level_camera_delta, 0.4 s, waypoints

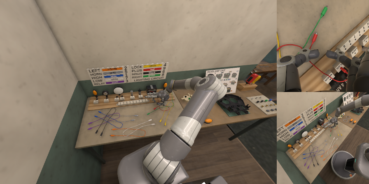R 180 827 663, -46 89 1, -80 -42 44, 16, tips 0 -21 158, 30 124 158, 0 18 160, -30 121 160. Base. Camera 891, 0 71 71, 100 0 0

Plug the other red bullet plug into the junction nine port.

R513506491454511520501t500500500i500501499m500500501r500504496 B500500500
